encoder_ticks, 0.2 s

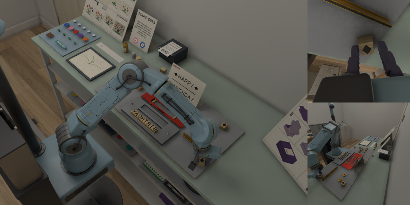R joints 21 41 -51 92 14 75 -135, 385 -431 36, 0 -1 -100, 54 -84 1, 34. Torso joints 342. Camera -190 -774 1087, 46 49 -74, 73 -68 0
2291,2517,1470,3094,2206,2898,512,34,342

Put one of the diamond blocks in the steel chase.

2294,2520,1473,3093,2208,2895,512,16,342
